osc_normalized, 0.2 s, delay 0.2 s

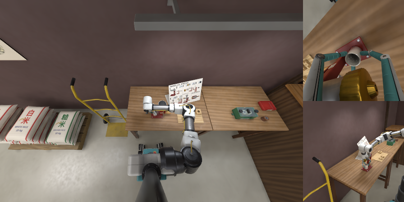R 497 -65 65, -2 -27 -96, 90 42 -13, 48, tips 0 -29 199, 26 16 199, -27 15 199. Base. Camera 46 -8 1165, 48 -2 -88, -4 -100 0

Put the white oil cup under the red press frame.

[0.001, -0.002, 0.000, 0.000, 0.000, 0.000, 0.38, 0.000, -0.089, 0.014, 0.100, 0.065, 0.022, -0.098, 0.064, 0.027, 0.000, 0.000, 0.000]
